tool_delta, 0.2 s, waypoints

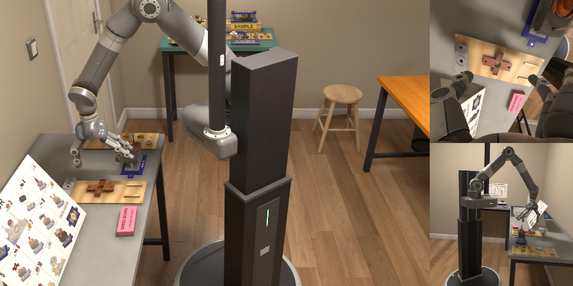R -440 897 1294, 2 100 1, 98 -2 21, 119, tips 0 -73 176, 30 125 157, 0 70 178, -30 125 157. Base. Camera 1863, 0 54 84, 100 1 0

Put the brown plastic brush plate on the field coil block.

R489490570500499525501t500500500i500499501m500500500r500501499 B500500500
